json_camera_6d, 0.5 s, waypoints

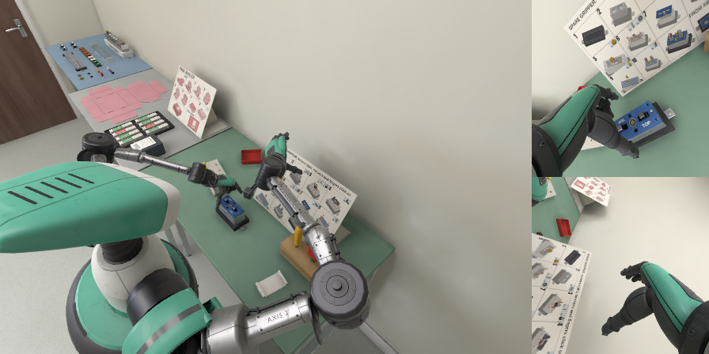R 76 -62 929, 65 8 76, -44 -77 46, 96, tips 15 -12 123, 21 106 124, 4 106 125, -13 107 122, -28 104 102. L -150 87 1217, 3 72 69, -76 46 -45, 72, tips 15 12 123, 16 -105 124, 6 -44 75, -10 -40 66, -21 -39 60. Base. Camera 1036, -1 -72 -70
{"right": {"position": [0.076, -0.062, 0.929], "rotation": [-0.621, 0.630, 0.466, -0.442, -0.773, 0.455], "gripper": 0.096, "thumb": [0.015, -0.012, 0.123], "index": [0.021, 0.106, 0.124], "middle": [0.004, 0.106, 0.125], "ring": [-0.013, 0.107, 0.122], "little": [-0.028, 0.104, 0.102]}, "left": {"position": [-0.150, 0.087, 1.217], "rotation": [0.647, 0.514, -0.563, -0.762, 0.461, -0.455], "gripper": 0.072, "thumb": [0.015, 0.012, 0.123], "index": [0.016, -0.105, 0.124], "middle": [0.006, -0.044, 0.075], "ring": [-0.010, -0.040, 0.066], "little": [-0.021, -0.039, 0.060]}, "base": [0.000, 0.000, 0.000]}

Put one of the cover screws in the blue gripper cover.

{"right": {"position": [0.038, -0.013, 0.945], "rotation": [-0.957, 0.081, 0.277, 0.096, -0.816, 0.570], "gripper": 0.096, "thumb": [0.015, -0.012, 0.123], "index": [0.021, 0.106, 0.124], "middle": [0.004, 0.106, 0.125], "ring": [-0.013, 0.107, 0.122], "little": [-0.028, 0.104, 0.102]}, "left": {"position": [-0.150, 0.087, 1.218], "rotation": [0.647, 0.514, -0.563, -0.762, 0.461, -0.455], "gripper": 0.072, "thumb": [0.015, 0.013, 0.123], "index": [0.016, -0.105, 0.124], "middle": [0.006, -0.044, 0.074], "ring": [-0.010, -0.040, 0.066], "little": [-0.021, -0.039, 0.059]}, "base": [0.000, 0.000, 0.000]}
